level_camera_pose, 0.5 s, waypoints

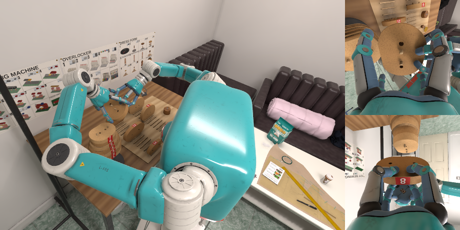R -168 542 688, -57 57 -59, 21 -59 -78, 26, tips 0 -19 122, 20 0 122, 0 21 123, -22 0 122. L -199 543 654, 41 81 41, -11 -41 91, 126, tips 0 75 122, 75 0 122, 0 -75 122, -75 0 122. Base. Camera 917, 9 65 76, 99 -13 0
R458635422443557441521441422026t500500500i500500500m500500500r500500500 L450636413541581541489459591126t500500500i500500500m500500500r500500500 B500500500

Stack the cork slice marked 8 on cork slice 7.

R458635422443557441521441422012t500532476i458501462m498457460r544501461 L452640415541581541490459591126t500497501i498500501m500501500r502500501
